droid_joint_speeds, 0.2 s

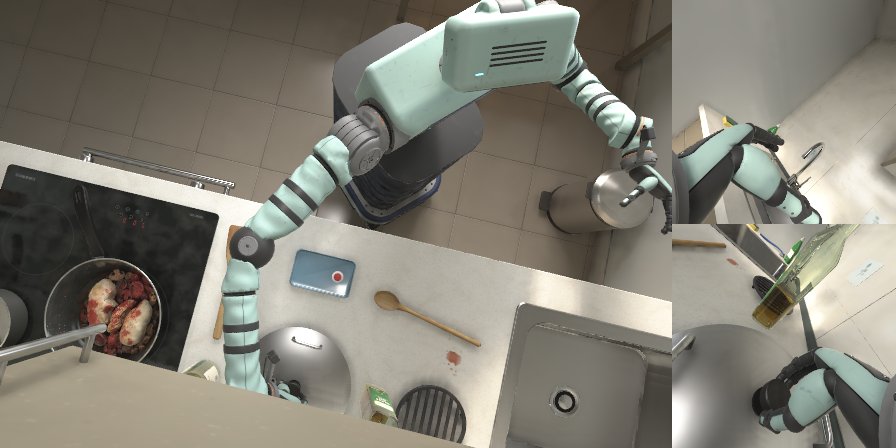R joints 32 90 -22 54 140 -77 -29, 475 -649 57, -1 -1 -100, 95 30 -1, 36, tips 12 12 105, 18 60 106, 4 60 106. L joints 18 37 6 130 53 -37 107, 511 209 216, 43 -89 16, -89 -44 -7, 81, tips 13 10 103, 18 -89 104, 3 -89 105. Torso joints 217. Base. Camera 263 -399 1046, -8 5 -100, 51 86 0

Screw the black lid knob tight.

[-0.57, 0.45, -0.09, 0.76, -0.41, 1.20, 0.95, 0.75, 0.001, 0.041, -0.007, -0.002, -0.015, -0.006, 0.000, 0.004, -0.006, 0.00, 0.00, 0.00, 0.00, 0.00, 0.00, 0.00, 0.00, 0.000, 0.000, 0.000, 0.000, 0.000, 0.000, 0.000, 0.000, 0.000, 0.000, 0.000, 0.000, 0.00]
